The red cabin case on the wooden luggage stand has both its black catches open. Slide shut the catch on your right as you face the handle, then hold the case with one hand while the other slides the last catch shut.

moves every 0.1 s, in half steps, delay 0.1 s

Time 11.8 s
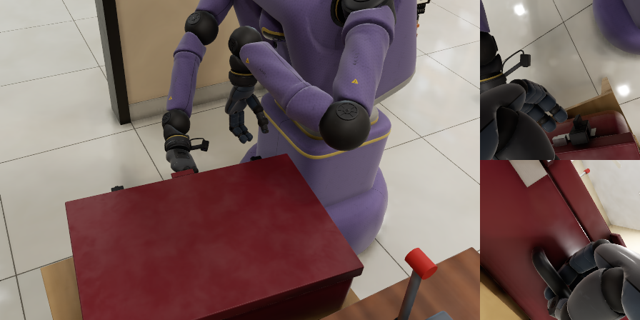C541 R477705448496577436530440426000t517537603i526545604m507545604e482650556 L517668465543567439558428462050t516492606i526427606m507427606e555630425

L538522518496516488500e496488499
Rt502527484i500483489m500494497 L547532518496518486500e499488496
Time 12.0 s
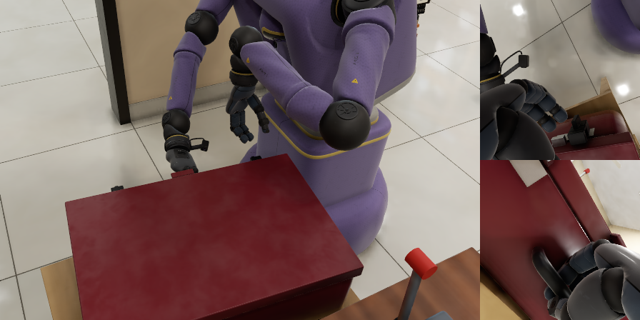C541 R477705448496577436530440426000t517537603i526545604m507545604e482650556 L518669465543565437556427461050t516492606i526427606m507427606e555630425

L545536510498516489500e506492496
L535534495498510493500e515490493
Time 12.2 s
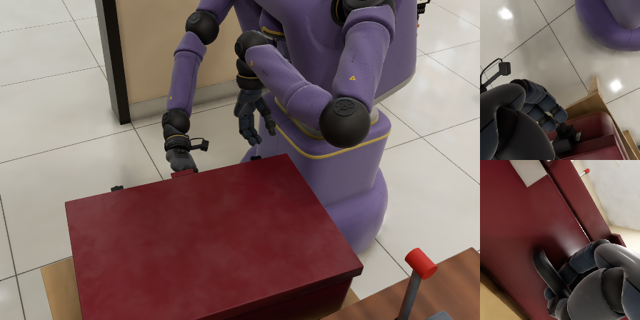C541 R477705448496577436530440426000t517537603i526545604m507545604e482649555 L523673467541562434549423458050t516492606i526427606m507427606e555628425

L524530481499504497500e529490489
L516526472
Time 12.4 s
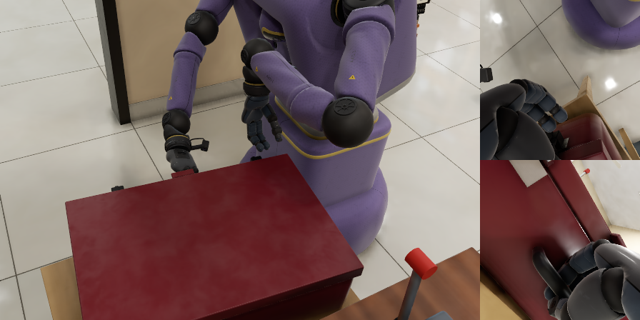C541 R477705448496577436530440426000t517537603i526545604m507545604e482650556 L527677467541560431544421457050t516492606i526427606m507427606e556627424

L512524470
R509482499 L500516477
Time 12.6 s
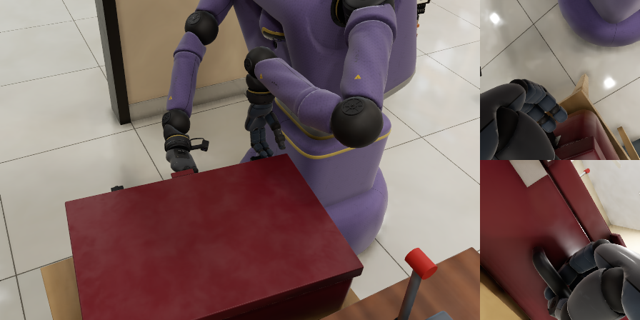C541 R477705448496577436530440426000t517537603i526545604m507545604e482650556 L529680463540560431544421457050t516492606i526427606m507427606e561627423

R511482500 L484504484
R511482500 L476498490
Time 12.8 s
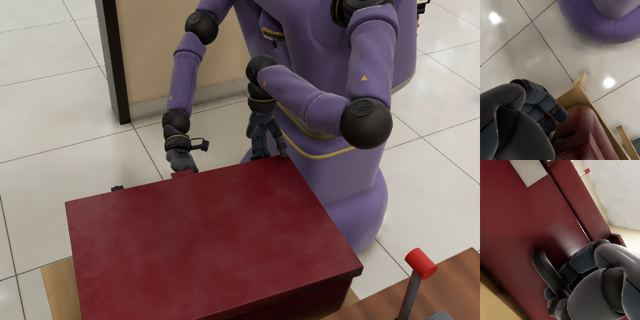C541 R477705448495577436530440426000t517537603i526545604m507545604e482650556 L529683460540560431544421457050t516492606i526427606m507427606e564626422

R513482500 L474496491
L468494489
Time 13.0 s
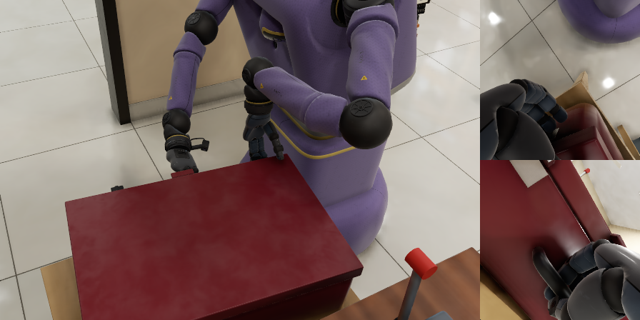C541 R476705448495577436530440426000t516537602i526545604m507545604e481650556 L527683459541560432543421456049t516492606i526428606m507428606e563626422

R519480500 L466494488
R519480500 L469496487
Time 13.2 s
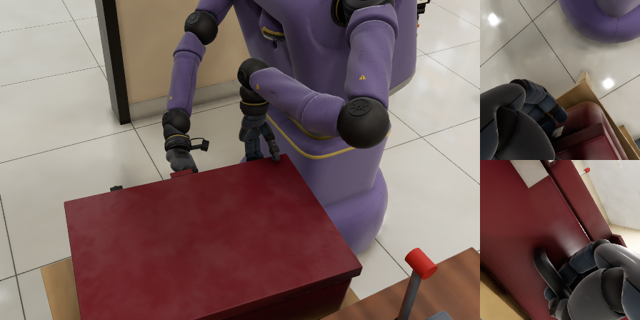C541 R476705448495577436530440425000t516538602i526545604m507545604e481650556 L525683458541561432543421455049t516492606i526428606m507428606e562626423

R521482501 L469496487
R521480501 L469494487
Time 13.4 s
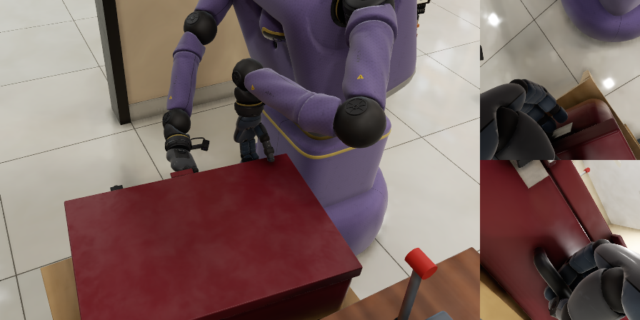C541 R477705448495577437530440425000t516538602i526545604m507545604e481650557 L522683457540561432543421455049t516492606i526428606m507428606e561626423

R521480501t506527484i500482489m500492496 L470494488m500498501
L478494490
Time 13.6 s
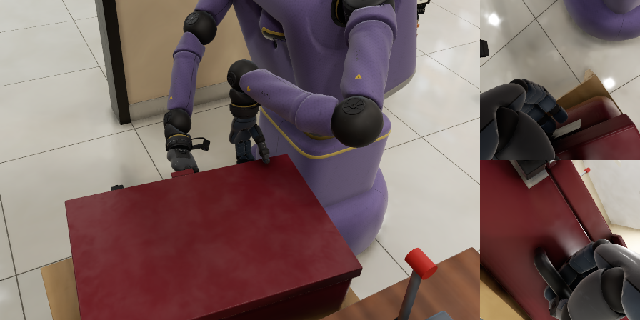C541 R477705448495577437529440425000t516538602i526545604m507545604e480650557 L519683456541561432542421455049t516492606i526428606m507428606e559626423

L482494492m500497501
hold
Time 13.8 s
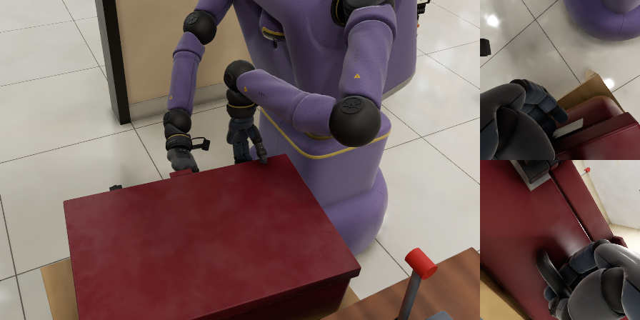C541 R477705448495577437529441425000t516538602i526544604m507545604e480650557 L518683456541561432542421455048t516493606i526429606m507429606e558626423

Lm500496501
Rt505525486i500484490
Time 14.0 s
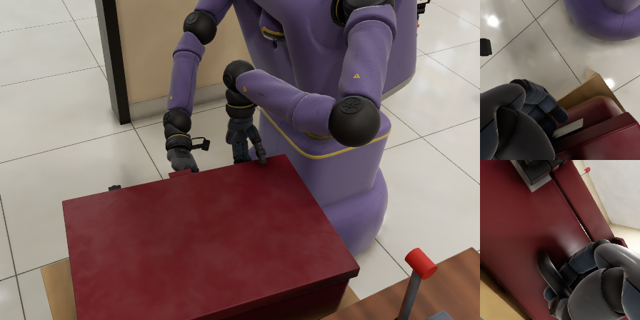C541 R477705448495577437529441425000t516538602i526544604m507544604e480650557 L518683456540561432541421454048t516493606i526429607m507429607e558626423

R519480500t502512495i500493496m500497499 L499496497m500496500
R513480500t500499500i500501500m500501500 L511498506m500496500
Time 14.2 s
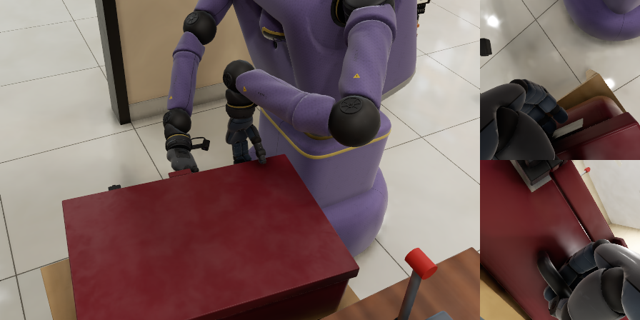C541 R477705448495577437529441425000t516538603i526544604m507544604e480650557 L518683456540561432541421454049t516493606i526428607m507428607e558626423

R506488500t500498500i500503500m500503500 L510490518m500496500
R499498502t500497499i500505500m500505500 L503478533m500496500
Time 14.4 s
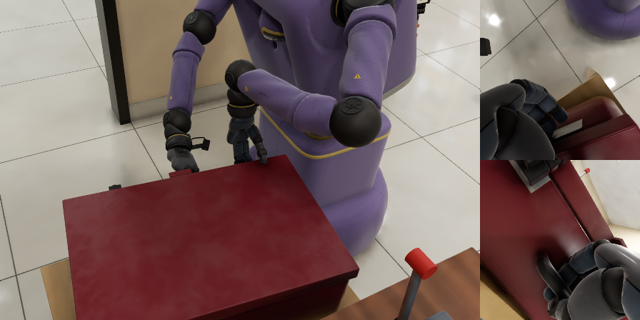C541 R477705448496577436530440425000t516536603i526545604m507545604e480650557 L519683456540561431543421455049t516493606i526428607m507427607e559626423

R499504504t500488500i500514501m500512500 L493470544m500499500
Rt500474501i500522502m500519502 L484470552m500501500e442492516
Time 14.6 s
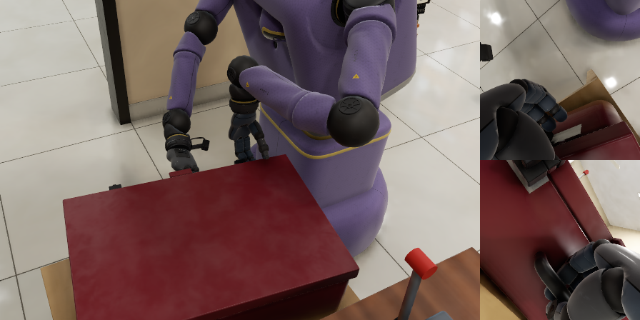C541 R477705448496576436530439426000t516533603i526547604m507547604e482650556 L519681459540561431544421456051t516493606i526426607m507426607e557627424

R500490513t500478502i500520502m500518502 L482470551e436476518
R501474522i500514501m500514501 L484472545e441470517
